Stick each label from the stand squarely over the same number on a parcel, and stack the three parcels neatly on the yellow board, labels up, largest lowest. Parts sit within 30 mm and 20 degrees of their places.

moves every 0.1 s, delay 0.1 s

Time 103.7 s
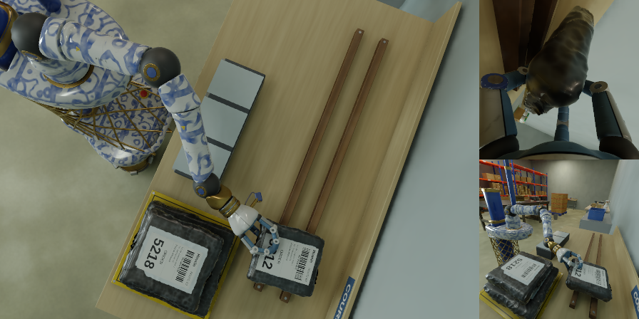C583 R528752227573515433511401490035t500454646i506514641m495514641e457705336

R497460502496501495500
R497459503496500495500
R496459503496500495500
R490461502496500496500
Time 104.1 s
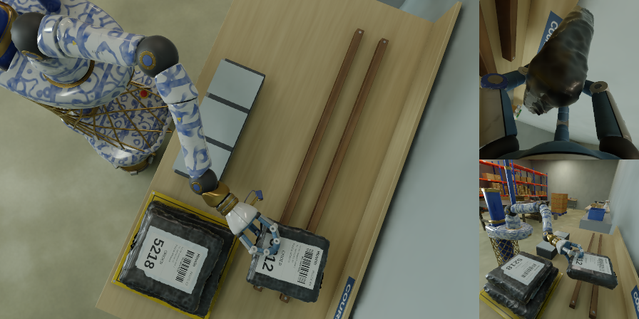C583 R527735228573506432504400496035t500454646i506514641m495514641e457698340

R482465502496501496500e498484510
R469475501
R458487499
R450494498499502499500
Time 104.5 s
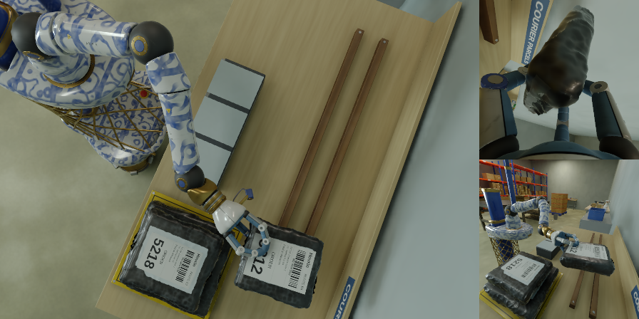C583 R517723229573501431501400499035t500454646i506514641m495514641e455689344

R449498498e496490500
R451500498500502500500e496492497
R450500497e495491494
R450500497500502500500e494492491
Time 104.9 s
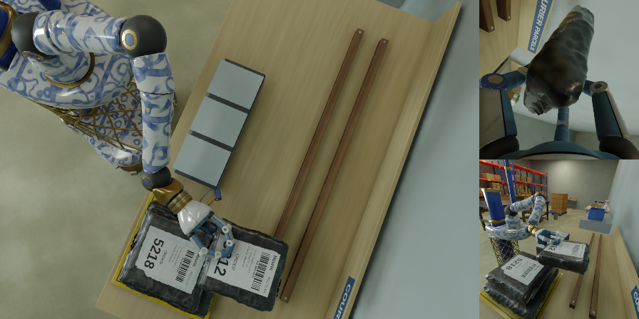C583 R496722228571501430501400499035t500454646i506514641m495514641e453682344

R449500498500502500500e494493490
R449500498500502500500e494495487
R449500497e494496485
R450500497500502500500e492497482
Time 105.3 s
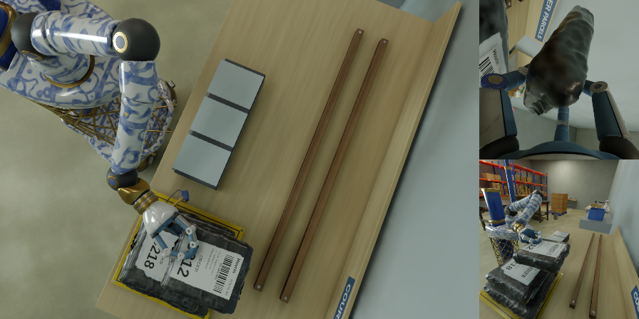C583 R474722227569502428501400498035t500454646i506514641m495514641e450679340

R451500498e492498482
R458499498500501500500e493500482
R467500498500501500500
R482500499
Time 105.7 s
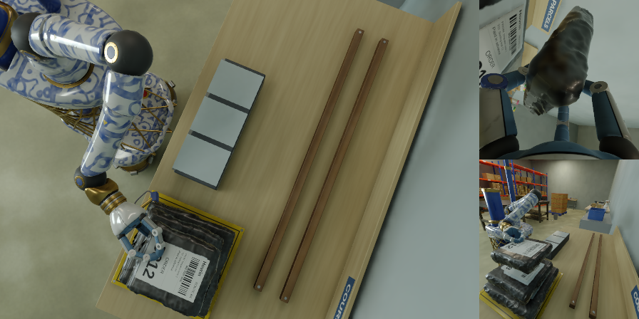C583 R455722226568503427502400497035t500454646i506514641m495514641e447677333

hold
hold
hold
R497502498502499502500
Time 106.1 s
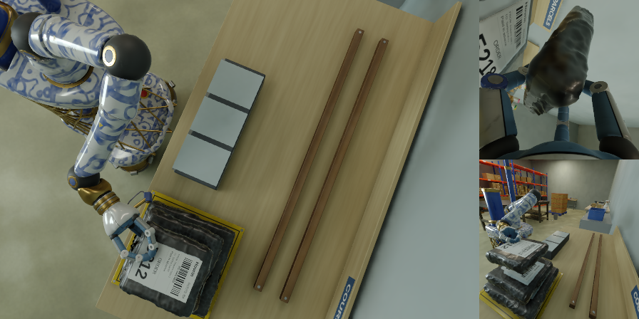C583 R452723226568504426502400497035t500454646i506514641m495514641e446677331

R494506497505497505500
R494508496506496506500
R495510497506497505500
R497511499505498504500
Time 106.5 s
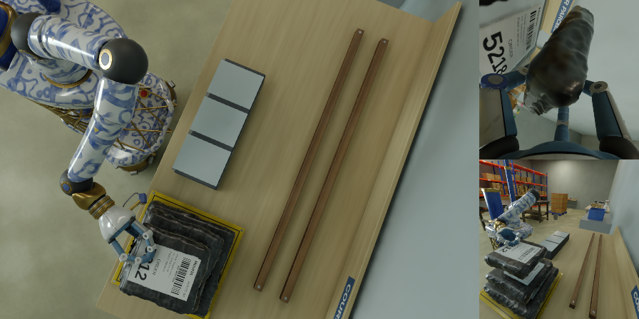C583 R450726224570514430510401490035t500454646i506514641m495514641e445677328

R498512500503499504500
R499512500502500503500e503507498
R500511500502500502500e503507498
R500506500e501504499
